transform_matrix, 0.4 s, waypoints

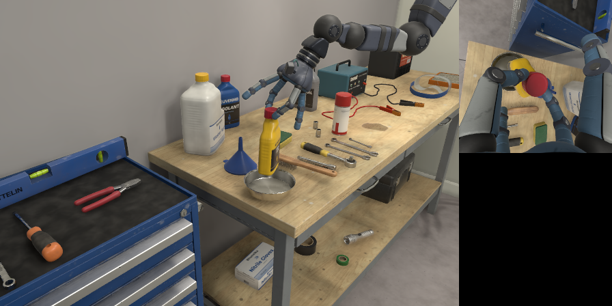R 240 507 247, 25 51 -82, 90 -43 0, 32, tips 0 -25 146, 91 0 145, -1 23 146, -94 0 144. Base. Camera -420 1246 609, 67 -59 -44, -67 -75 -1
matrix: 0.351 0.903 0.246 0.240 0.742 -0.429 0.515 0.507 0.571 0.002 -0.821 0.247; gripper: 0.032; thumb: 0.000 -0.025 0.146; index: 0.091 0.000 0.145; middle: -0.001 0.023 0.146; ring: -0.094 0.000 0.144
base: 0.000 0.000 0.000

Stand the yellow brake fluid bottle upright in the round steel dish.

matrix: 0.346 0.908 0.238 0.228 0.743 -0.420 0.521 0.517 0.573 -0.003 -0.820 0.248; gripper: 0.019; thumb: 0.000 -0.001 0.134; middle: 0.001 -0.009 0.127; ring: -0.093 0.000 0.144
